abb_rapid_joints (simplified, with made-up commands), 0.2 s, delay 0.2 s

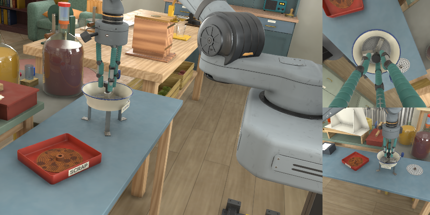R joints -2 39 56 69 -18 65 27, 590 -280 143, 0 0 -100, 99 13 0, 33. Torso joints 681. Camera 168 738 550, 21 -90 -39, -95 -28 12
MoveAbsJ [-2.0,39.4,55.6,68.7,-17.9,65.2,27.4], v10, fine, tool0;
g_MoveTo 33.4;
Set_torso [680.9];

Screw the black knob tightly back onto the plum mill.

MoveAbsJ [2.9,32.9,54.0,72.0,-17.5,63.3,-21.9], v150, fine, tool0;
